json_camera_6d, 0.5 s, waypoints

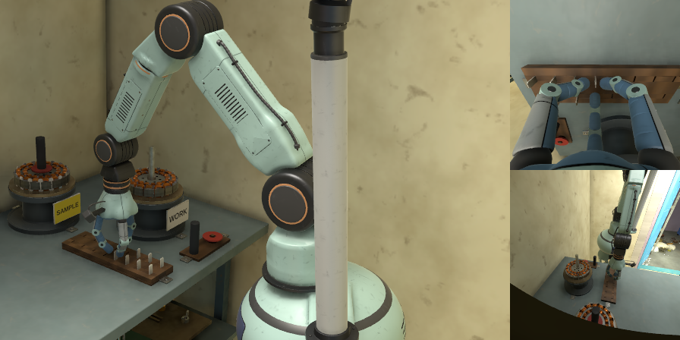R -322 182 1552, -7 93 37, -48 -35 80, 19, tips 0 -18 146, 15 9 146, -15 9 146. Base. Camera 806, 7 -93 -37
{"arm": {"position": [-0.322, 0.182, 1.552], "rotation": [-0.874, 0.124, -0.470, -0.481, -0.352, 0.803], "gripper": 0.019, "thumb": [0.000, -0.018, 0.146], "index": [0.015, 0.009, 0.146], "middle": [-0.015, 0.009, 0.146]}, "base": [0.000, 0.000, 0.000]}

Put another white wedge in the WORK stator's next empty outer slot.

{"arm": {"position": [-0.322, 0.190, 1.555], "rotation": [-0.873, 0.121, -0.472, -0.482, -0.355, 0.801], "gripper": 0.014, "thumb": [0.000, -0.013, 0.147], "index": [0.011, 0.007, 0.146], "middle": [-0.011, 0.007, 0.146]}, "base": [0.000, 0.000, 0.000]}
